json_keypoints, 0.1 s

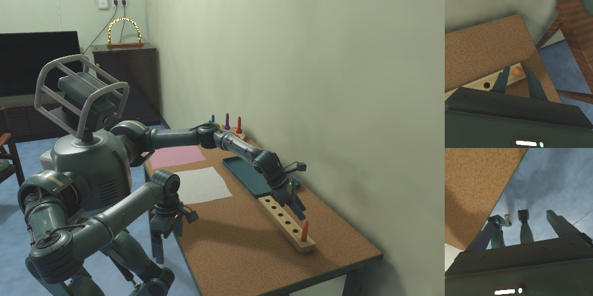R 388 -152 928, 0 0 -100, 0 -100 0, 110. L 725 119 939, 61 6 -79, 10 -99 0, 38. Base. Camera 770 -849 1613, -28 86 -43, 95 32 1
{"right": {"points": [387.7, -152.5, 1048.3, 387.8, -87.3, 928.4, 387.7, -217.3, 928.2]}, "left": {"points": [652.4, 111.9, 1034.3, 728.4, 90.3, 939.4, 722.5, 147.9, 939.3]}, "base": [0.0, 0.0, 0.000]}

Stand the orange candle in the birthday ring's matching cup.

{"left": {"points": [659.0, 113.0, 1016.3, 735.0, 91.4, 921.4, 729.1, 149.0, 921.3]}}
